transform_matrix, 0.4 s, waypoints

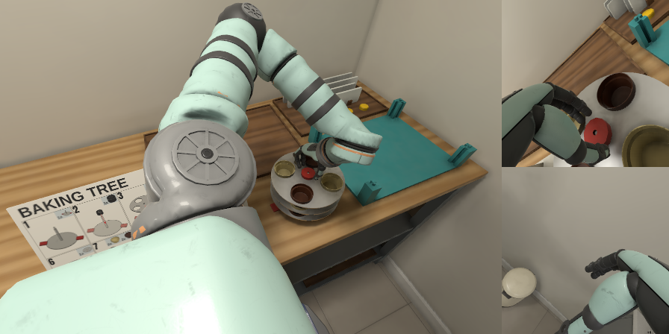R 402 -541 383, 0 0 -100, 100 0 0, 81, tips 13 -10 103, 18 89 104, 3 90 105. L 325 392 130, 1 0 -100, 19 -98 0, 41, tips 13 -12 105, 18 -66 105, 3 -66 105. Base. Head 67 48. Camera 36 72 613, 24 61 -75, 92 -39 -3
right matrix: 0.000 1.000 0.002 0.402 1.000 0.000 0.003 -0.541 0.003 0.002 -1.000 0.383; gripper: 0.081; thumb: 0.013 -0.010 0.103; index: 0.018 0.089 0.104; middle: 0.003 0.090 0.105
left matrix: 0.981 0.192 0.005 0.325 0.192 -0.981 0.004 0.392 0.006 -0.003 -1.000 0.130; gripper: 0.041; thumb: 0.013 -0.012 0.105; index: 0.018 -0.066 0.105; middle: 0.003 -0.066 0.105
base: 0.000 0.000 0.000
head: 1.175 0.844

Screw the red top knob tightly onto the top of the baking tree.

right matrix: 0.000 1.000 0.002 0.402 1.000 0.000 0.002 -0.542 0.002 0.002 -1.000 0.383
left matrix: 0.560 0.828 0.002 0.325 0.828 -0.560 0.008 0.393 0.008 -0.003 -1.000 0.133
